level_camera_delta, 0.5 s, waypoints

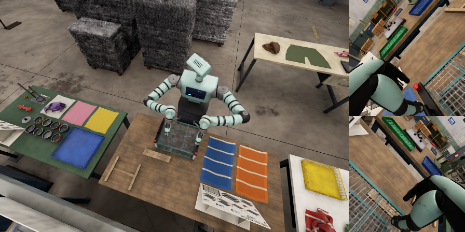R -25 1058 496, 0 100 0, -30 0 -95, 21, tips 13 16 105, 13 63 105, 5 37 62. L 205 1063 423, 0 100 0, 31 0 95, 27, tips 12 -13 105, 13 -68 106, 5 -36 69. Base. Camera 2125, 2 85 53, 100 -2 0

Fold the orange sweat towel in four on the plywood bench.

R500500500500500500501t500500500i500500500m500500500 L500500500500500500554t501523498i505479498m498447536 B500500500
